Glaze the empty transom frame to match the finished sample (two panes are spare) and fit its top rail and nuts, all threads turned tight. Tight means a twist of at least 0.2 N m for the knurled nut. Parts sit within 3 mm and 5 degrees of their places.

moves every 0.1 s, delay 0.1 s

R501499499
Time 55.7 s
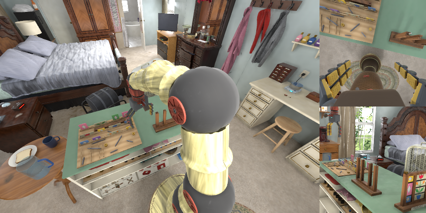C543 R475643375501600501578499562132e520531289

B502501500
B507502500
B514505500
B521507500
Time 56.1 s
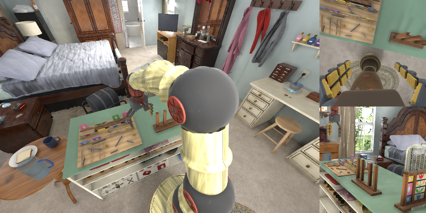C543 R474643375500600501578499562132e520531290

B528509500
B533511500
B537513500
B539513500
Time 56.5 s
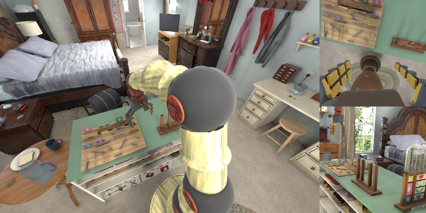C543 R474644375501600501578499562132e521532289

R502497498 B540513500
B541514500
B540513500
B537512500
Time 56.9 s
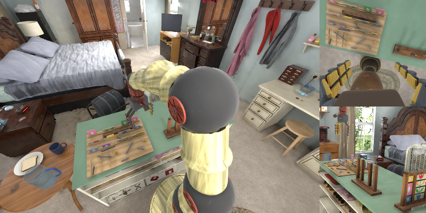C543 R474643375501600501578499562132e522531288

B532511500
B527509500
B521507500
B514505500
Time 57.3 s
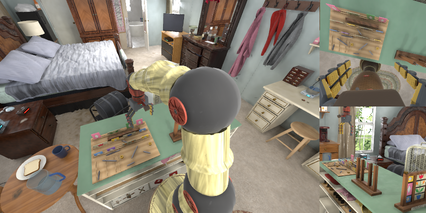C543 R475643374501600501578499562132e523531288

hold
hold
hold
R501502503500503500460
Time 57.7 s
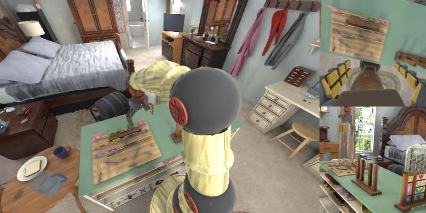C543 R475643374501600501578499562132e521531288

R498508507500508500460
R497515511500514500460
R497521515500520500500
R498528519500527500500
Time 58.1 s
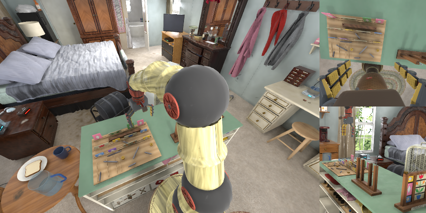C543 R474648378501600500587499549130e519532293

R498533523500532500460
R497537525501535501460
R496538526501537501460
R496538526501538500460
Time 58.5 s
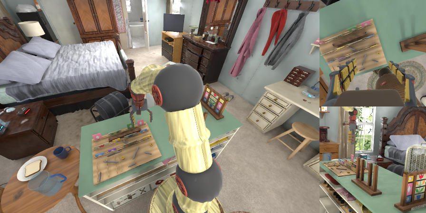C543 R472663388501600500600499503098e513537306

R496538526501537500460
R496538526501537500460
R496538526502537500460
R496539526502537500460
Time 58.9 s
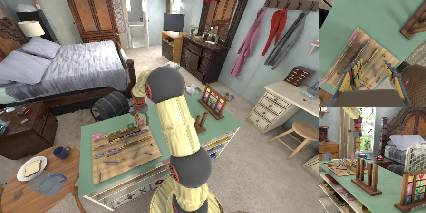C543 R470680399501600499587499450062e507546321

R496539524501536501467
R496539521501531501500
R497539517502525500500
R498535512502518500500
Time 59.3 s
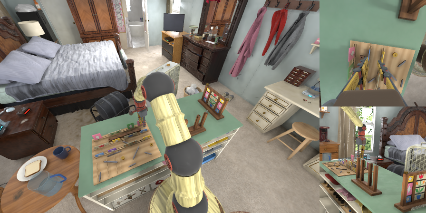C543 R468698409500600499553499415026e502557334

R499528507501511500500
R500519503501506500500
R500512500
R500505499
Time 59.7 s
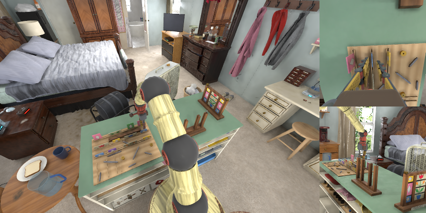C543 R468709412501600500539499408024e499566342

hold
R500498499
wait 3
R500497498
hold
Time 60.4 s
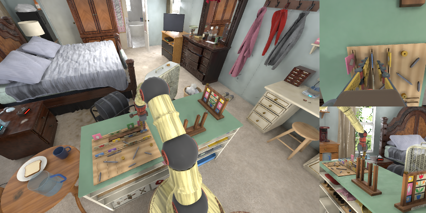C543 R468710412501600500540500408024e498567342

hold
hold
hold
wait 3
R498504499501500501500
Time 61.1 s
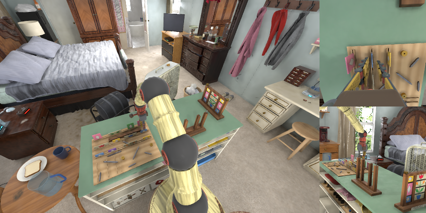C543 R468710412501600500540500408024e498566342

R496511500501499501500
R497515499
R499516500
R501515499
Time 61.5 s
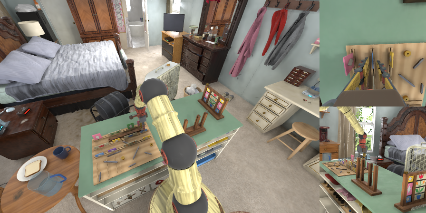C543 R467715412500600501541501409024e497569344

R501513499
R500507500
hold
hold
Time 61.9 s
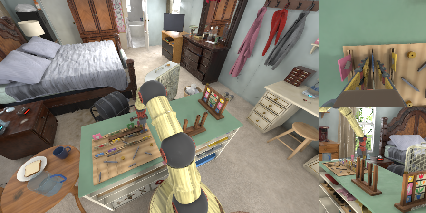C543 R467720412500600501541501409024e496572346

R501498498500500500476
R501498498
hold
hold
hold
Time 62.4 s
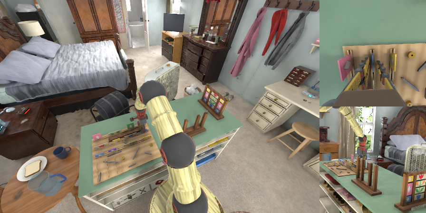C543 R467720412500600501541501409020e496572346

hold
hold
hold
hold
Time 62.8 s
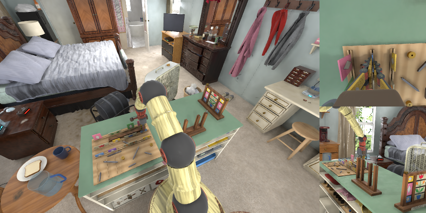C543 R467720412500600501541501409003e496572346

hold
R500493499
R501487499
R502477499
R505469498
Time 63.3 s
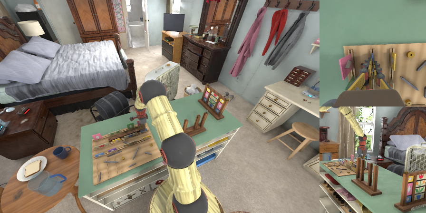C543 R467718412500600501541501409003e497571345

R511461498
R520459496500500499500
R530459495500500498500
R538461494500500497500
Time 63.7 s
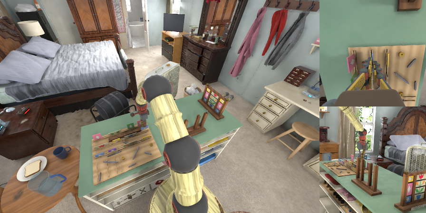C543 R471704411500600502541502409003e502562339

R543464494501500497500
R546466493501501497500
R548466493500501497500
R548466493500500497500
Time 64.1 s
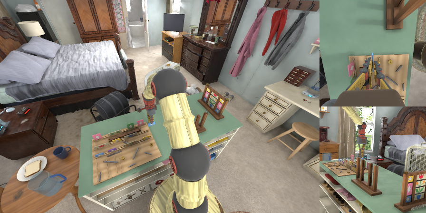C543 R488689409503600503540502408003e511551329

R548466493500500497500
R548467492501500496500
R548466492501500496500
R548466492500500496500
